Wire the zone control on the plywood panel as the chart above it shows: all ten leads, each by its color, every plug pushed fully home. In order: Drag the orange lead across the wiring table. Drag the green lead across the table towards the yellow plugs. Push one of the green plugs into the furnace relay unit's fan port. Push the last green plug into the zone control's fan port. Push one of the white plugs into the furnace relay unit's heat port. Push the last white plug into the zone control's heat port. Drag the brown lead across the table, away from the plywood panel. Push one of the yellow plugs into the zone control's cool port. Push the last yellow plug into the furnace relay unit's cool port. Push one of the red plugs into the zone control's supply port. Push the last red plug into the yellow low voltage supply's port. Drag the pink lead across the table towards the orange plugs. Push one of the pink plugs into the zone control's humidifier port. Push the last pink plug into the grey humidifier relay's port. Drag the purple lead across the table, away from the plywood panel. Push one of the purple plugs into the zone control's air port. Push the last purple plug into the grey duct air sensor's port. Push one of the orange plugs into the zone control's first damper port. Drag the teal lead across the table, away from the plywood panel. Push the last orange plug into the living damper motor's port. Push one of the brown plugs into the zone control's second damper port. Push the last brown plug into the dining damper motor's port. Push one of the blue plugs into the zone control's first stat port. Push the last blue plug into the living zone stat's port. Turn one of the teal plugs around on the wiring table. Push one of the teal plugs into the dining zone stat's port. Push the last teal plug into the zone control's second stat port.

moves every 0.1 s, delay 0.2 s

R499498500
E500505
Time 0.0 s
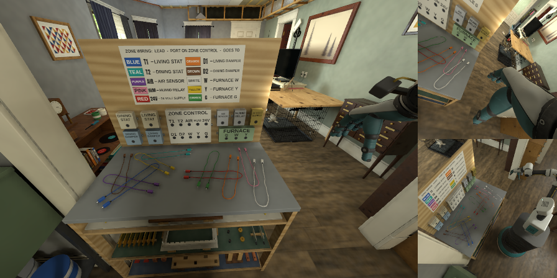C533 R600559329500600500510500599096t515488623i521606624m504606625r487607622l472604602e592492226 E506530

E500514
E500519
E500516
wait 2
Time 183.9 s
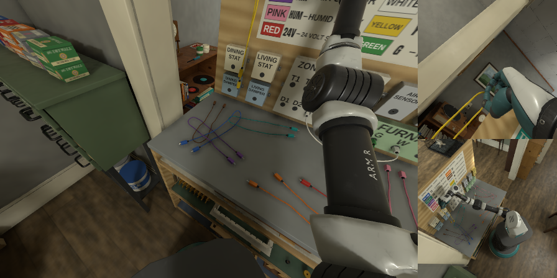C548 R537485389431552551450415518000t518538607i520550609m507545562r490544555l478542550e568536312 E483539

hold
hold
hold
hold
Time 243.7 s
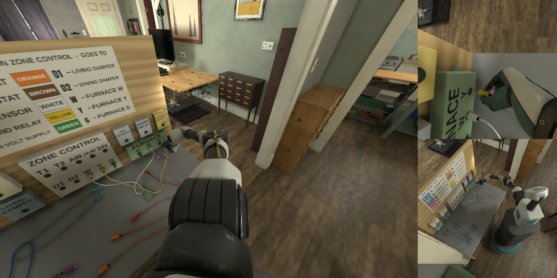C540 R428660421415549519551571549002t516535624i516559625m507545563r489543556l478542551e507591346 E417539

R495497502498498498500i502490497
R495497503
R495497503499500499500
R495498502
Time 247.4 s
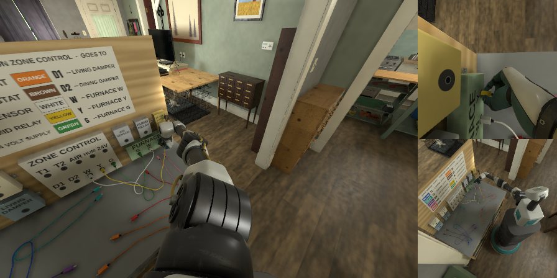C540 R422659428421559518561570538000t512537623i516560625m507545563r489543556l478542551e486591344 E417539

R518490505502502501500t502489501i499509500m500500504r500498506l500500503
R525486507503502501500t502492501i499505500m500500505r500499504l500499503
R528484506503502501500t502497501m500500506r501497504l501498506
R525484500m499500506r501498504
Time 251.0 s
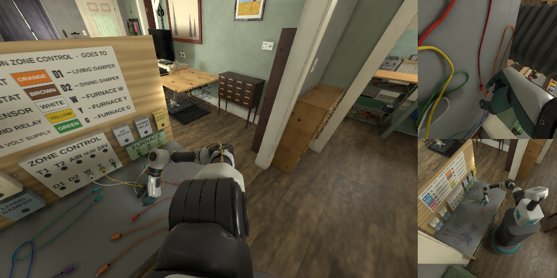C540 R423664331425556466562544435017t515525624i515570625m506543574r490540566l479539559e513602339 E417539

R496499489490502483500
R497501488492502484500
R497503488493502485500
R499504489495501488500
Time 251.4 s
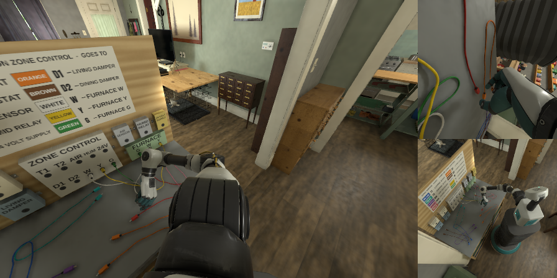C540 R422664326438567459567519428017t515525624i515570625m506543574r490540566l479539559e503610334 E417539

R499503490496500491500
hold
R500499497499500498500
hold
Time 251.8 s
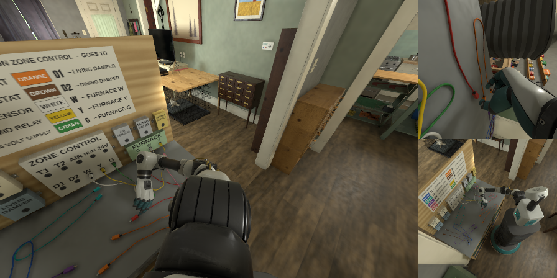C540 R422666322449573455568502426017t515525624i515570625m506543574r490540566l479539559e496614330 E417539

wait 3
R500499499
R500500500
hold
hold
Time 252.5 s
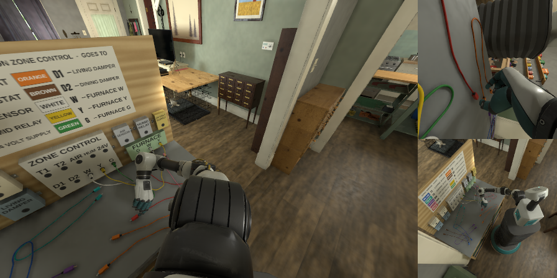C540 R422666322450573454568500426017t515525624i515570625m506543574r490540566l479539559e495615330 E417539

R500498499
hold
R499499498
R497503495
R493507492
R491510490
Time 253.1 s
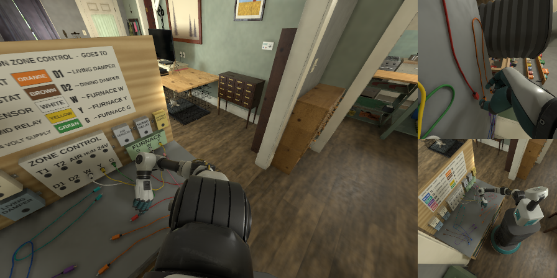C540 R422667322450573454568500426017t515525624i515570625m506543574r490540566l479539559e495615330 E417539

R491511490501501500500
R492512491
R494512493
R497510495
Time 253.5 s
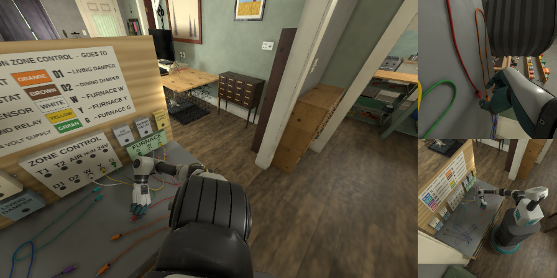C540 R419671319450573454567500426017t515525624i515570625m506543574r490540566l479539559e492617327 E417539

R498507497
R499504498
hold
R501500499
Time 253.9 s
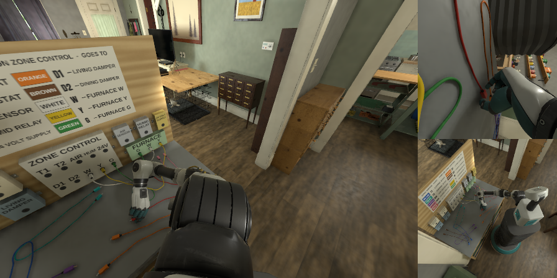C540 R417675317449573455567500426017t515525624i515570625m506543574r490540566l479539559e490619325 E417539

hold
R500500499500500500500
Rt501500500
hold
Ri501500500
Rt502499500
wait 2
R501500499t501504500i500495500
Rt500504500
hold
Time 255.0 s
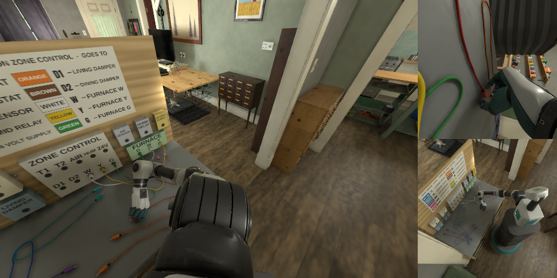C540 R417675318449573454567500426017t515524624i515570625m506543574r490540566l479539559e489619324 E417539

Rt501504500i501494500
Rt501504500i501494500
Ri501493499
Rt500503500i501492499
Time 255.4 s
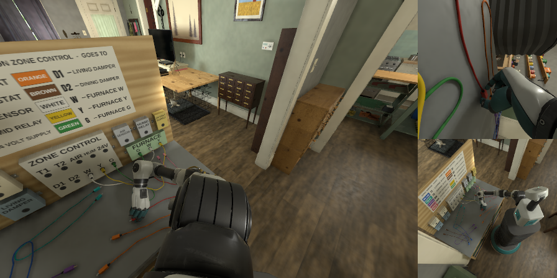C540 R417675317449573454567500426011t515529624i515567626m506543574r490540566l479539559e489619324 E417539

Rt500503500i501492499
Rt500504500
Rt500504500i501493499
Rt500504500i501493499
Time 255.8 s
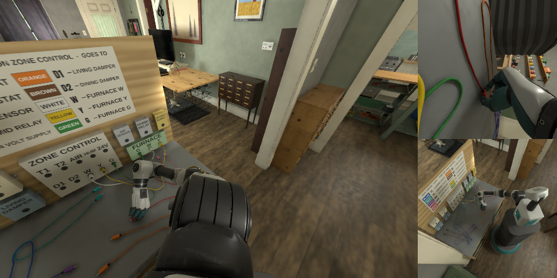C540 R417675317449573454567500426005t515533624i515562626m506543574r490540566l479539559e489619325 E417539

Rt500499500i501496499
Rt501508497i502489496m500500499r500500499l500500499
Rt502517493i504481492m500500497r500500497l500500497
Rt503524490i505476489
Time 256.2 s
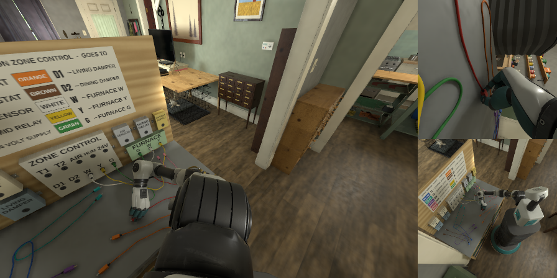C540 R417675318449573454567500426002t515534624i515560626m506543574r490540566l479539559e489619325 E417539

Rt502522491m500500497r500500497l501500497
R500496501m500500497r500500497
R500488502m500500497l501501498
R501476504499501501500t503518494i504480492m500500497r500500497l500501498
